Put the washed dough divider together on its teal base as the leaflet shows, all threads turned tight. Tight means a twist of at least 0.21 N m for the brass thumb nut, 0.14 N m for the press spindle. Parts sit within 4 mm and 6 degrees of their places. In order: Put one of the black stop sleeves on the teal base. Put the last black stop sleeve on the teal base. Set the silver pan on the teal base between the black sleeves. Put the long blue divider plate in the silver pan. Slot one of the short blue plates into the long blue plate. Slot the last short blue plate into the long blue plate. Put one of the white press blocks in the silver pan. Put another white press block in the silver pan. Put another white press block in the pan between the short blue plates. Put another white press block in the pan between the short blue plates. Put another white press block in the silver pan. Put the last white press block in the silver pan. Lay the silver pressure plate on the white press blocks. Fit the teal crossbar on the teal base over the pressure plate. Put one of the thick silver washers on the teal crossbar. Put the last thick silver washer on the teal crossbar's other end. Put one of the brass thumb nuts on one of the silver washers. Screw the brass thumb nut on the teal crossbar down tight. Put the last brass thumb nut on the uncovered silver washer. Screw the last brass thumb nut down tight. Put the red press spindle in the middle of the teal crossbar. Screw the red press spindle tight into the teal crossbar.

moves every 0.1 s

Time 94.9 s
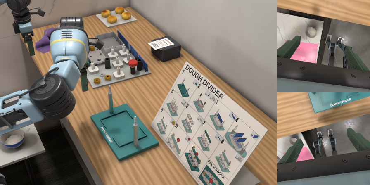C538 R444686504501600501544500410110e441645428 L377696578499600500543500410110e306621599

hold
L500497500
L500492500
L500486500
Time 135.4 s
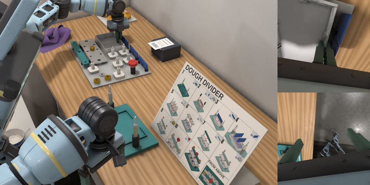C538 R476687395501600500435500424110e415654352 L470739667499600500592501540004e405668629

L500497500
L500491500
L500478499
L500464499
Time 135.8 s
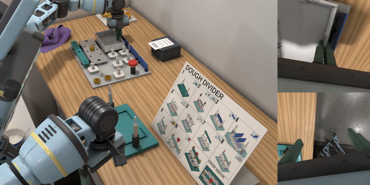C538 R476687395501600500435500424110e415654352 L470733667500600500592500539004e404667630

L500457494500503501500
L500459485500507501500
L500468472500513500500
L500480459499520500500
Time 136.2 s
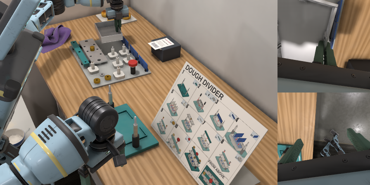C538 R476687395501600500435500424110e415654352 L470718659500600501597500525004e399665631

L499487450499525501500
L499490447499526501500
L500491445500526501500
L500491445500527501500
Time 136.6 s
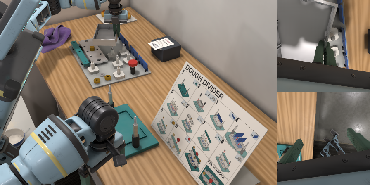C538 R476687395501600500435500424110e415654352 L470714636500600502599500487004e393666632

L499491445499527501500
L499491445499527501500
L499492445499527501500
Re499500500 L500492445500527501500e513490496
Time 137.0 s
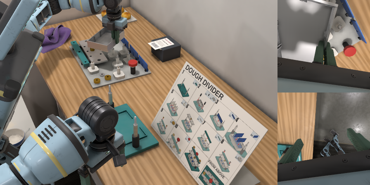C538 R476687395501600500435500424110e415654352 L470711616500600501589500454004e394666632

L500491445500527501500
L500490445500527501500
L499492444500527501500
L500492445500527501500e525484490
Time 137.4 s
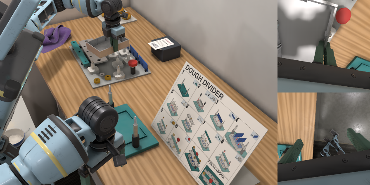C538 R476687395501600500435500424110e415654352 L469708590500600501559501419004e402661630

L500491446500526501500
L500490446500526501500
L499491445500527501500
L499491446500527501500e533483479
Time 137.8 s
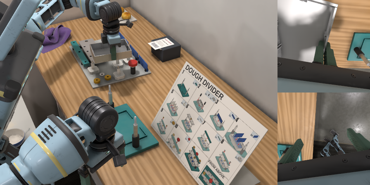C538 R476687395501600500435500424110e415654352 L469704567500600501523501403004e414654624

L500491446500527500500e534482475
L500491446500526500500e533480472
L499491446500526500500
L500491446500526500500
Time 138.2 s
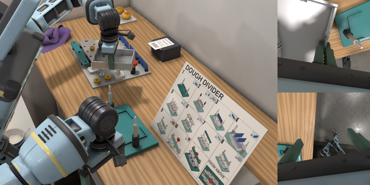C538 R476687395501600500435500424110e415654352 L469701543500600501483501401004e429646612

L500491447501526500500
L500491447501526500500e530487460
L499491446500527500500e527488459
L500490446500526499500e525491457
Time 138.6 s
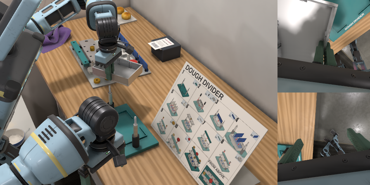C538 R476687395501600500435500424110e415654352 L469697520499600501446501416004e442642595

L500491447500526499500e523493455
L500491447500526500500e520493453
L500495450500524500500e517496454
L499502456500521499500e514502460
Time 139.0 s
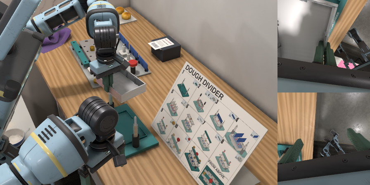C538 R476687395501600500435500424110e415653352 L469695498499600501419500442004e452639575

L500515468500516499500e512510470
L500532482500509499500e510516482
L500545494500503499500e508520494
L500551499e508524496
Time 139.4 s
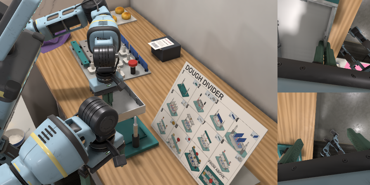C538 R476687395501600500435500424110e415654352 L469710491500600501412500453004e456646567

L501551501e507525498
L500550501e507523497
L500542501e504519497
L500528500
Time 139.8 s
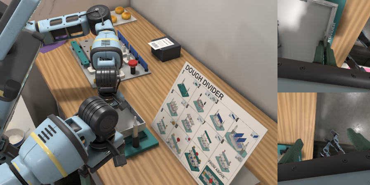C538 R476687395501600500435501424110e415653352 L469730491500600501412500452004e459656565

L500515500
L499506500
hold
hold
hold
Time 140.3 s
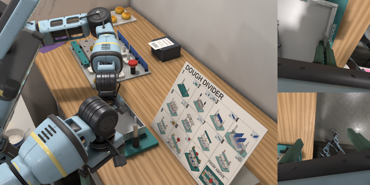C538 R476687395501600500435500424110e415653352 L469733491500600501412500452004e459659565

L501500501
L501502501
L500504500500500499500
L500506500
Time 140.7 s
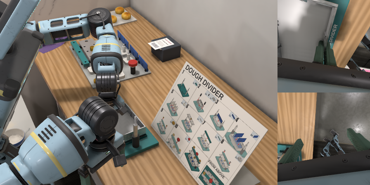C538 R476687395501600500435500424110e415653352 L469734491500600500412500452004e459659565

L500507500
L500507500
L500505500
L500504501500500499500
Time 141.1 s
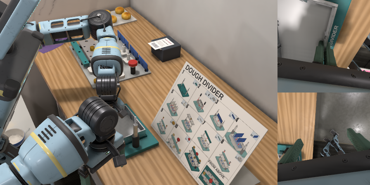C538 R476687395501600500435500424110e415653352 L469737491500600500412500452004e460661565

hold
L500500500
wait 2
L500501500501500500512
hold
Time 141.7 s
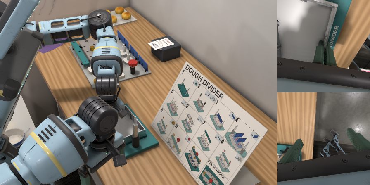C538 R476687395501600500435500424110e415653352 L469738491501600500412501452004e460662565

hold
L500500500500500500500
L500495500
L500487501
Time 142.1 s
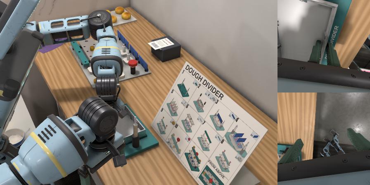C538 R476687395501600500435500424110e415653352 L469737491501600500412501452016e460661565

L500475501
L500462500e497477503
Re501504500 L500453499e495473503
L500448500e493472505
